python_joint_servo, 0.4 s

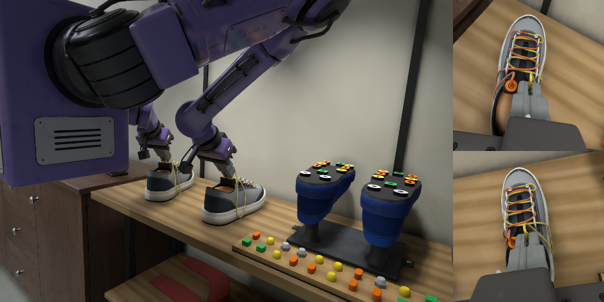R joints 125 34 41 139 -122 -74 140, 457 -121 937, 71 4 -71, 6 -100 -1, 4. L joints 128 18 43 133 -95 -88 167, 447 135 938, 65 27 -71, 39 -92 0, 4. Torso joints 753. Base. Camera -131 -578 1124, 77 61 -17, 63 -78 5
right.servo_j([2.177, 0.595, 0.719, 2.419, -2.121, -1.294, 2.439])
right.gripper.move(0.004)
left.servo_j([2.232, 0.308, 0.757, 2.325, -1.652, -1.530, 2.910])
left.gripper.move(0.004)
torso.move(0.753)
base.move(0.000, 0.000, 0.000)

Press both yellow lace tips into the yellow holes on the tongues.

right.servo_j([2.161, 0.590, 0.714, 2.409, -2.137, -1.291, 2.445])
right.gripper.move(0.000)
left.servo_j([2.218, 0.300, 0.750, 2.316, -1.666, -1.527, 2.917])
left.gripper.move(0.000)
